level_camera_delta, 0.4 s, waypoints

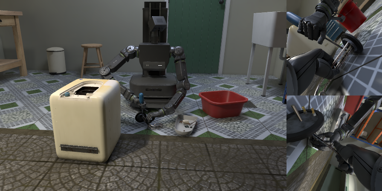R -4 648 1580, 7 41 -91, 100 1 8, 0, tips 48 83 66, 19 38 46, 4 24 54, -10 23 52, -24 35 62. L 37 750 1598, -49 85 -18, 84 52 17, 0, tips 14 -32 103, 18 -47 105, 4 -42 104, -10 -40 102, -23 -45 91. Base. Camera 779, 0 31 95, 100 0 0

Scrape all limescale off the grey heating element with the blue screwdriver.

R505495483482508488500t497501499i500503501m500504495r500502496l500500497 L500506501499500500500t500464479i498524488m501518487r501504498l501502499 B500500500
